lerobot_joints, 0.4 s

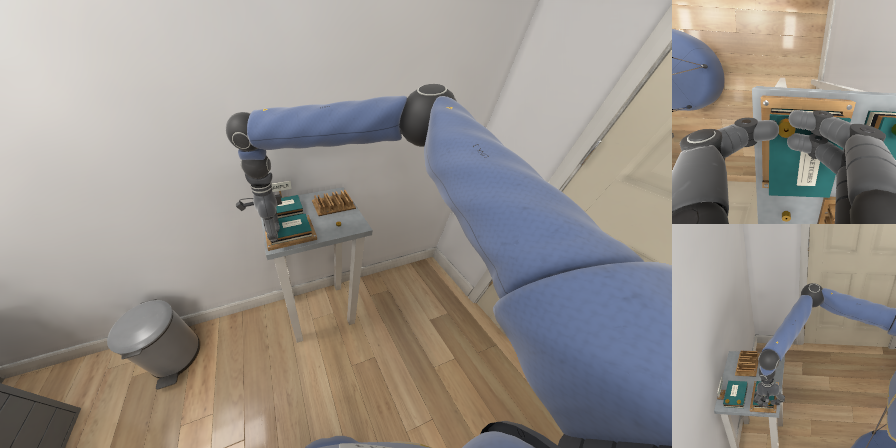R joints 99 8 -99 90 -83 9 162, 748 131 45, 0 0 -100, 98 18 0, 10, tips 0 -18 158, 15 15 160, -15 15 160. Torso joints 564. Base. Camera 141 -13 589, 75 -10 -65, -13 -99 0
{"j1.pos": 99.2, "j2.pos": 8.1, "j3.pos": -98.6, "j4.pos": 90.3, "j5.pos": -82.6, "j6.pos": 8.8, "j7.pos": 161.8, "grip.pos": 7, "thumb_x.pos": 0.0, "thumb_y.pos": -17.7, "thumb_z.pos": 158.3, "index_x.pos": 15.2, "index_y.pos": 14.9, "index_z.pos": 159.9, "middle_x.pos": -15.2, "middle_y.pos": 15.2, "middle_z.pos": 159.9, "t1.pos": 563.8, "forward.pos": 0.0, "left.pos": 0.0, "turn_left.pos": 0.0}

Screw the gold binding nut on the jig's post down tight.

{"j1.pos": 99.2, "j2.pos": 8.1, "j3.pos": -98.6, "j4.pos": 90.4, "j5.pos": -82.6, "j6.pos": 8.7, "j7.pos": 161.9, "grip.pos": 14, "thumb_x.pos": 0.0, "thumb_y.pos": -22.3, "thumb_z.pos": 158.3, "index_x.pos": 15.2, "index_y.pos": 21.4, "index_z.pos": 159.9, "middle_x.pos": -15.2, "middle_y.pos": 21.5, "middle_z.pos": 159.9, "t1.pos": 563.8, "forward.pos": -0.2, "left.pos": 0.1, "turn_left.pos": 0.0}
